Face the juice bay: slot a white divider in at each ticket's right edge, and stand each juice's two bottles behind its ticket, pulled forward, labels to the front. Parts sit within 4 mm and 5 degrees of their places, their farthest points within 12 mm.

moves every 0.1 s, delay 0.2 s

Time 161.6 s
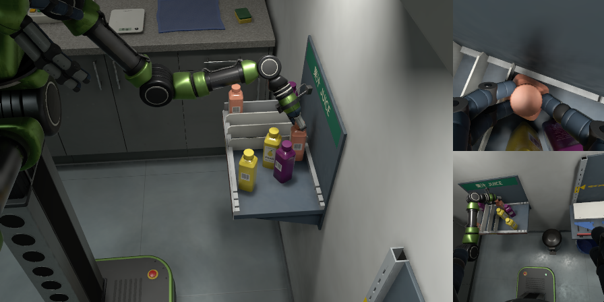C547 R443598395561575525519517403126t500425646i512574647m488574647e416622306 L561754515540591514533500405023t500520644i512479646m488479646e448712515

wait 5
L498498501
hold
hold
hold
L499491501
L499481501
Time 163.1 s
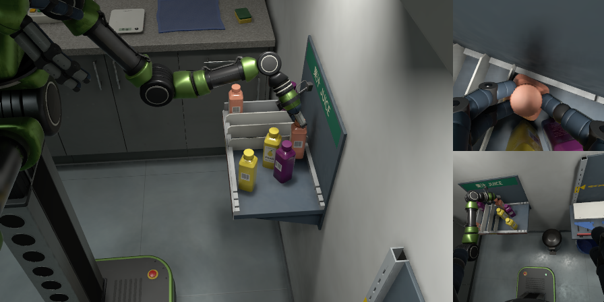C547 R443598395561575525519517403126t500425646i512574647m488574647e416622306 L561747515540591514533500406023t500520644i512479646m488479646e448712515

L468458539501493498500
L462472548501494499500
L458488554500495500500t500485495i500514495
L458497557500496501500
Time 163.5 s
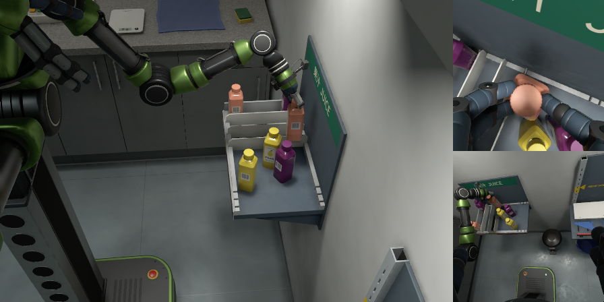C547 R443598395561575525519517403126t500425646i512574647m488574647e416622306 L554731524541590518539500408023t500520644i512479646m488479646e444714518

L458504558500497502500
L459507558500498502500
L459509558500499503500
L460511555499500503500
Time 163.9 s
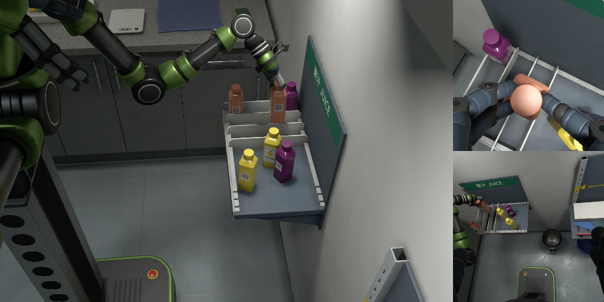C547 R442598395561575525519517403126t500425646i512574647m488574647e417622306 L541731543539590519543500410023t500520644i512479646m488479646e436717523

L466511547
L473511537499501502500
L483507523500501502500
L491503511
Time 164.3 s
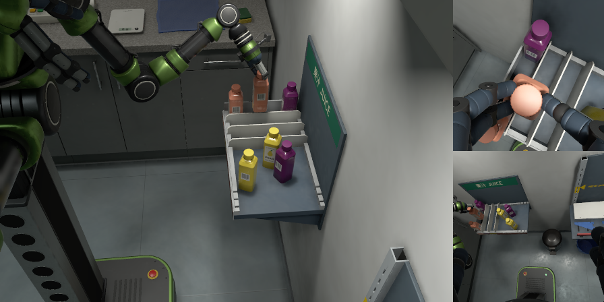C547 R442598395561575525519517403126t500425646i512574647m488574647e417622306 L528735561537591518543500410023t500520644i512479646m488479646e431719528

hold
hold
hold
hold
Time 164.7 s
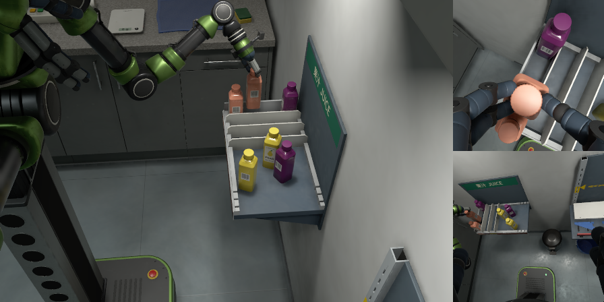C547 R443598395561575525519517403126t500425646i512574647m488574647e417622306 L526736564536592518543501410023t500520644i512479646m488479646e431719529

hold
L499511500
L499523500
L498535499
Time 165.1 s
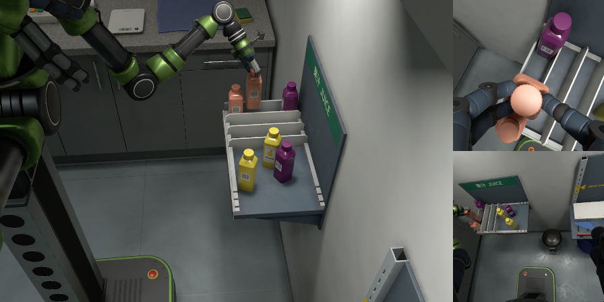C547 R443598395561575525519517403126t500425646i512574647m488574647e417622306 L526736564536592518543501410023t500520644i512479646m488479646e430719529

L497537500
L495532500
L494523500
L493514500
